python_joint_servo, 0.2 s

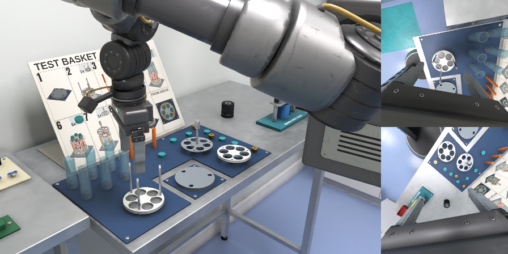R joints 134 29 -114 119 -70 33 -136, 444 -203 269, -1 0 -100, 72 70 0, 110. L joints 117 29 -124 119 -61 11 53, 468 226 113, 0 0 -100, 85 -53 0, 96. Torso joints 776. Base. Camera -13 726 492, 51 -76 -42, -83 -56 1
right.servo_j([2.339, 0.501, -1.987, 2.082, -1.226, 0.575, -2.372])
right.gripper.move(0.110)
left.servo_j([2.042, 0.511, -2.173, 2.071, -1.071, 0.196, 0.922])
left.gripper.move(0.096)
torso.move(0.776)
base.move(0.000, 0.000, 0.000)

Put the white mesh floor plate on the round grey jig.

right.servo_j([2.329, 0.510, -2.000, 2.067, -1.233, 0.561, -2.367])
left.servo_j([2.016, 0.509, -2.178, 2.067, -1.062, 0.169, 0.904])
left.gripper.move(0.093)
